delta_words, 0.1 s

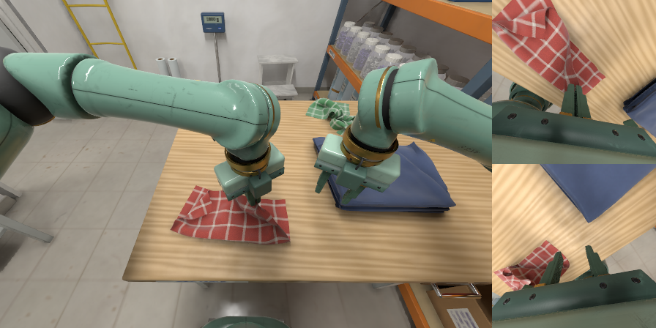R 180 327 199, 0 100 0, 88 0 -48, 44. L 16 344 194, 9 100 0, 88 -8 46, 2. Base. Head 0 50. Camera 1251, 0 77 64, 100 0 0

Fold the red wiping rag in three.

R left 22 down 10 away 12 ccw 8 L left 22 up 2 near 5 tipnear 2 ccw 6 tipright 1 close 1 B500500500
